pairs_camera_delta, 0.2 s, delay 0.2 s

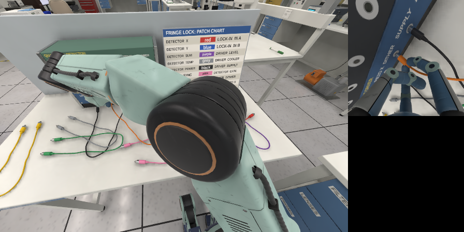R -288 -70 534, -8 14 99, 13 98 -12, 17, tips 0 29 108, 9 5 146, -9 4 146. Base. Head -9 49. Camera 1276, 0 -66 -75

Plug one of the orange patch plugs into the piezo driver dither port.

position x=-2 y=-11 z=+11 rotation rx=+0.2 ry=+0.0 rz=+0.1 grip=-13 thumb thumb_x=+0 thumb_y=+0 thumb_z=+1 index index_x=-12 index_y=-7 index_z=-7 middle middle_x=+12 middle_y=-6 middle_z=-7 | base forward=+0 left=+0 turn_left=+0.0 | head pan=-0.2 tilt=+0.0
